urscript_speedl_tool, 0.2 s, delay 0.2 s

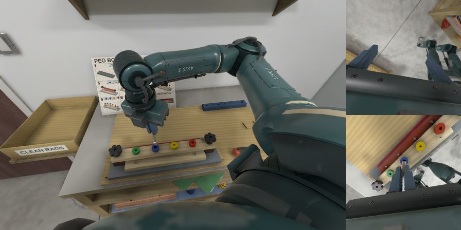R -64 314 280, 7 99 16, 93 -1 -36, 6. L -558 212 -189, 0 100 0, 81 0 59, 110. Base. Head -36 42. Camera 501, 0 67 74, 100 0 0

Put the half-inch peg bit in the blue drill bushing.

speedl(in_tool([-0.004, -0.003, 0.017, 0.00, 0.00, 0.00]), a=5) # right
rq_move(254) # right
speedl(in_tool([0.000, 0.000, 0.000, 0.00, 0.00, 0.00]), a=5) # left
rq_move(0) # left
set_base([0.000, 0.000, 0.00])
set_head([0.00, 0.00])
